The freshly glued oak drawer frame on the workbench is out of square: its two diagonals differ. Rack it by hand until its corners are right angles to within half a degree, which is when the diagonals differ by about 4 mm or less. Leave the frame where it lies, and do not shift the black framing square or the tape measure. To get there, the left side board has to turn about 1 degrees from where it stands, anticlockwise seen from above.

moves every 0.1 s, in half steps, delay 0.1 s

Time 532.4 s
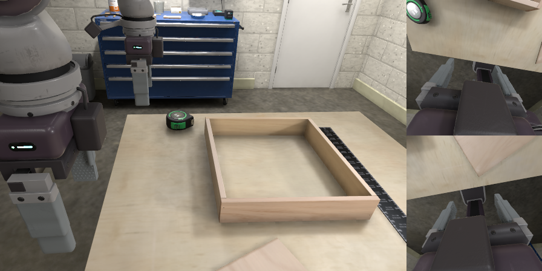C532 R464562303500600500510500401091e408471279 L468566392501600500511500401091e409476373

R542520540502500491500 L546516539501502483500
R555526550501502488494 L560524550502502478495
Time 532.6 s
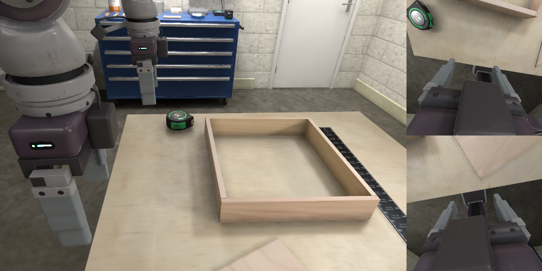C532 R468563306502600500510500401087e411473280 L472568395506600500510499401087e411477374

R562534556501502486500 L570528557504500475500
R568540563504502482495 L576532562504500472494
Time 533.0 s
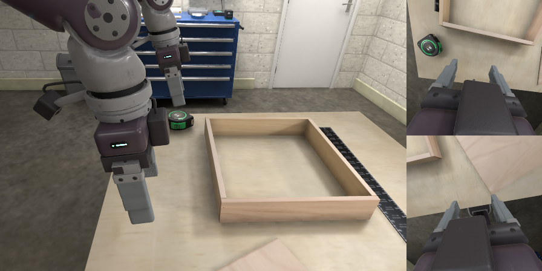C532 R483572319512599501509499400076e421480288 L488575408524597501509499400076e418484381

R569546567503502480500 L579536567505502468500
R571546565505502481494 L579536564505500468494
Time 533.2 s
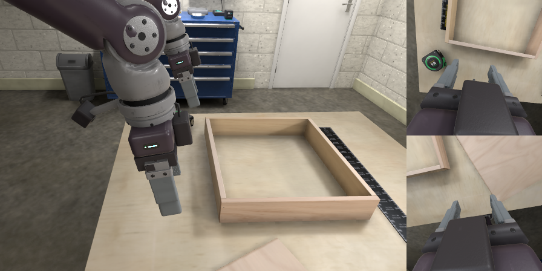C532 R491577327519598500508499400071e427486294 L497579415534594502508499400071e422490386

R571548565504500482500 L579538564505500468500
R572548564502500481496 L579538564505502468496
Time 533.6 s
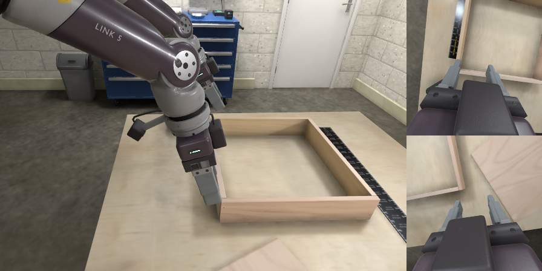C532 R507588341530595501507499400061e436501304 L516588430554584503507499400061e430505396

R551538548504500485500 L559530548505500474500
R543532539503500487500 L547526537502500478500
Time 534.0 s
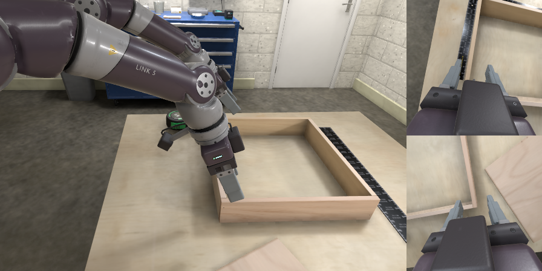C532 R518597351539592502506499400058e442519311 L528596440567574503506499400058e435524402

R513510513502500494500 L514508511503500490500
R503502502501500496497
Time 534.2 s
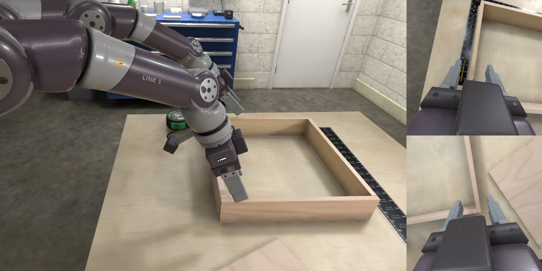C532 R520599353541591502506499400058e443524313 L531597442569572504506500400058e436530404

R500498497501500498497
hold
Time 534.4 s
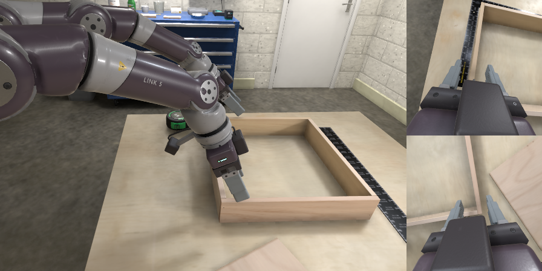C532 R521599354542591502506499400055e443525313 L531597442571571504506500400058e436531404

hold
hold
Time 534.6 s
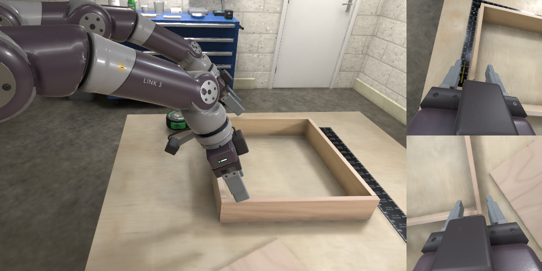C532 R521599354542591502506500400055e443526313 L531597442571571504506500400058e436531404

hold
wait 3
R495496496
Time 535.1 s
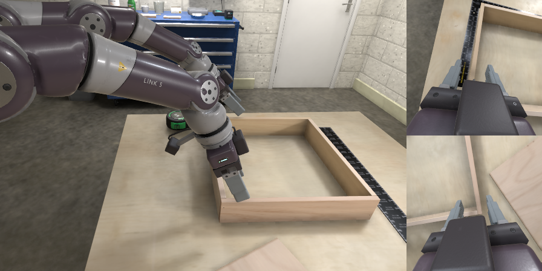C532 R521599354542591502506500400055e443526313 L531597442571571504506500400058e436531404

R494496495 L497494495
R495496496
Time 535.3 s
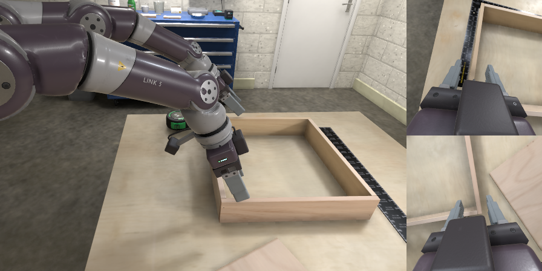C532 R521599354542591502506500400055e443525313 L531597442571571504506500400058e436531404

hold
hold
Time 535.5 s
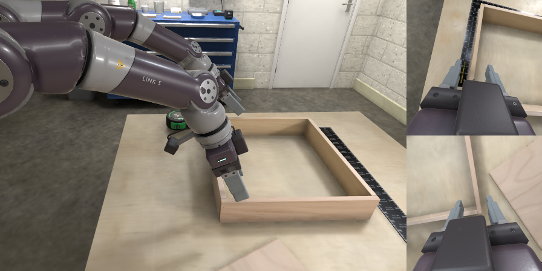C532 R521598354542591502506500400055e443525313 L531597442571571504506500400058e436531404

R500514490500500500495 L499510494500500500492
R501528486500502500485 L502524494500502500482
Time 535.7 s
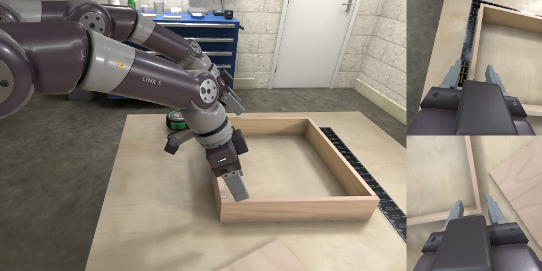C532 R521599353542591502506500400055e443525313 L531597442571571504506500400055e436531404

R503536487 L503532492
R502538491501500498490 L501532496500500500490
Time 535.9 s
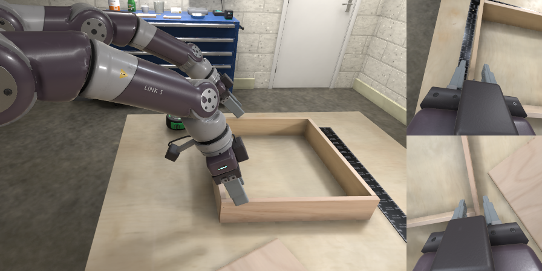C532 R521603352542591502505500400040e444527313 L532601442571571504505500400040e436534404

R498532493 L500526497
R495520496 L498518496
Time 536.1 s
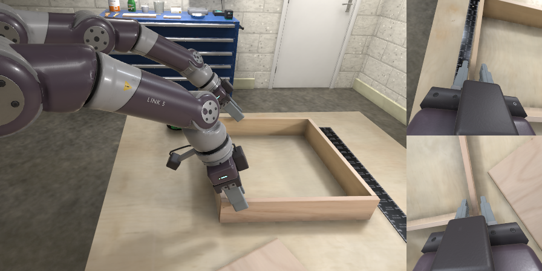C532 R522608351542591502505500400030e444529312 L532605441570571503505500400030e437537404

R497508498 L495508496
hold
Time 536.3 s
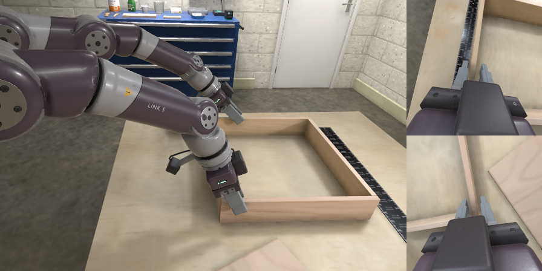C532 R521610351542591502505500400030e444531312 L532607441570571504505500400030e437540404

R498498496
R498498496500500500470 L498496496501500498470
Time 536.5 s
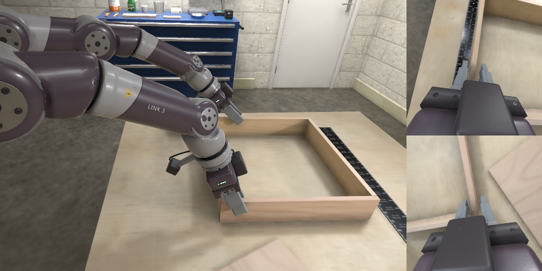C532 R522610351542591502505500400030e445531313 L532607441570571504506500400030e437540404

hold
hold
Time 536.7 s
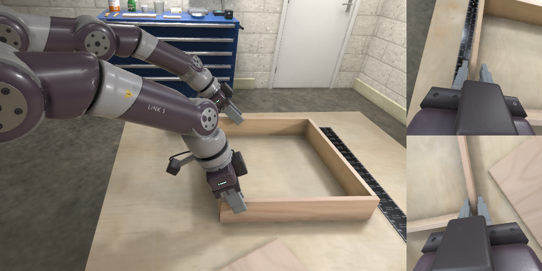C532 R522610351542591502505500400012e445531312 L532607441571570504506500400015e437540404

R497498498
L495496496
hold
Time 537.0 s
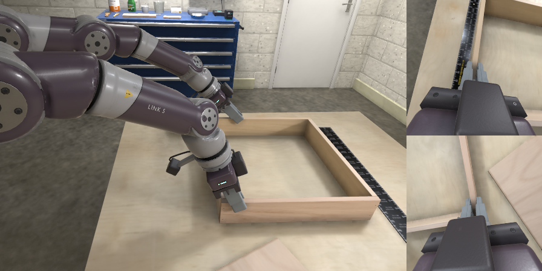C532 R522610351542591502506500400012e445531312 L532607441571570504506500400012e437540404

hold
R496498492500500500500 L497496500500500500500
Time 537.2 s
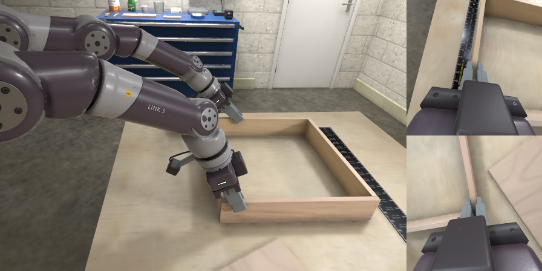C532 R522610351542591502506500400012e445531312 L532607441571570504506500400012e437540404

R494498485500498500500 L499496507500498500500
R494498478500496500500 L501496511502496501500
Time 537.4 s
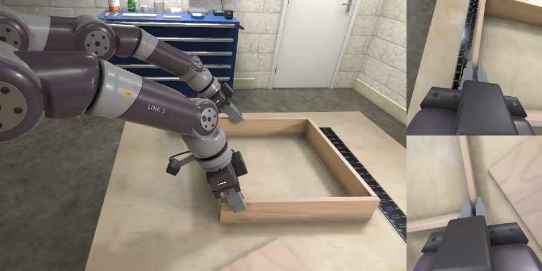C532 R521610351542591502506500400012e445531312 L532607441571570504506500400012e437540404

R495498473 L500496516503494500500
R494500475499494502500 L498496519
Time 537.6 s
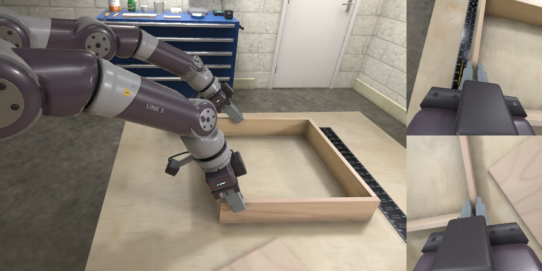C532 R521609351543590503506501400012e444530312 L533607441570571503506499400012e437541404

R496500476
L497496520504494498500
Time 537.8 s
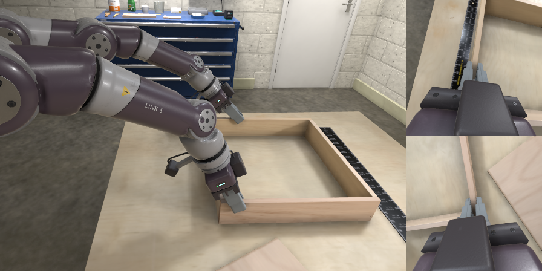C532 R521609351543590504506501400012e444529312 L533607441570571503506498400012e437541404

hold
L498496522
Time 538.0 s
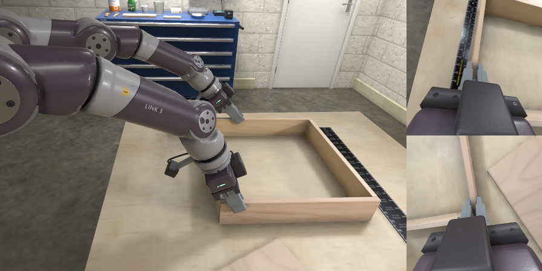C532 R521609350543590504507501400012e444529312 L533607441570571503506498400012e437541404

R493502479 L500496523
hold
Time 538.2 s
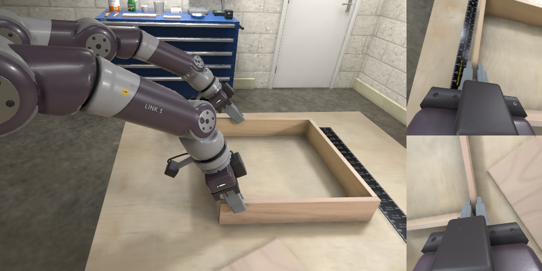C532 R521609350543590504507501400012e444529312 L533607441570571503506498400012e437541404

L500496523
R496502479
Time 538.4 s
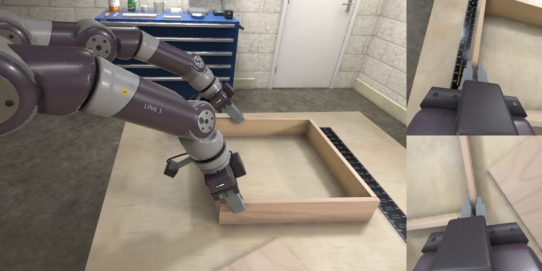C532 R521609351543590504507502400012e444529312 L533607441570571503506498400012e437542404

hold
hold
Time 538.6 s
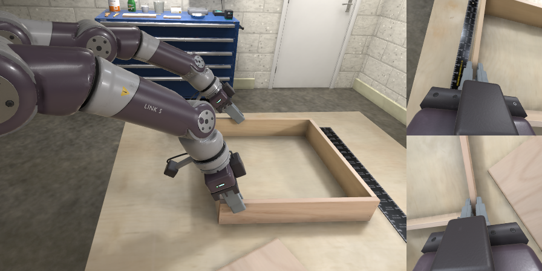C532 R521609351543590504507502400012e444529312 L533607441570571503506498400012e437542404

hold
L500494523
hold
